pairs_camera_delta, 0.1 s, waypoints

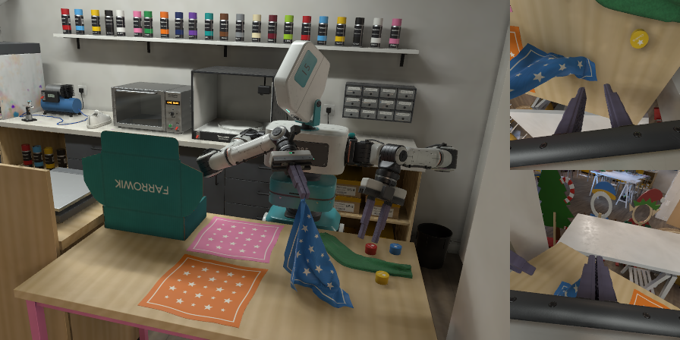R 144 68 1197, 21 69 -69, -97 4 -25, 2. L 340 200 1231, -30 95 -2, 94 30 13, 34. Base. Camera 747, 4 -95 -32

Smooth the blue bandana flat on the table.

R: position x=+0 y=+1 z=+1 rotation rx=+0.7 ry=-0.2 rz=+0.4 grip=-2 | L: position x=+0 y=+0 z=+0 rotation rx=+0.1 ry=-0.2 rz=+0.2 | base forward=+0 left=+0 turn_left=+0.0
